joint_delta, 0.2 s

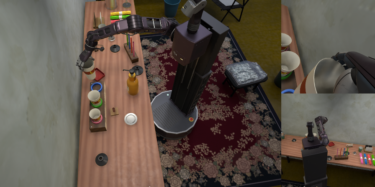R joints 122 -1 139 73 80 47 103, 626 -303 1153, 0 0 -100, 99 14 0, 81, tips -2 -13 100, 22 92 101, 2 91 103, -13 88 100, -24 98 78. Torso joints 765. Base. Camera 842 574 2160, -31 -43 -85, -81 59 -1

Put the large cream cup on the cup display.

R472508521513541471450496t500515504i500495502m500496501r500493501l500500500 B500500500
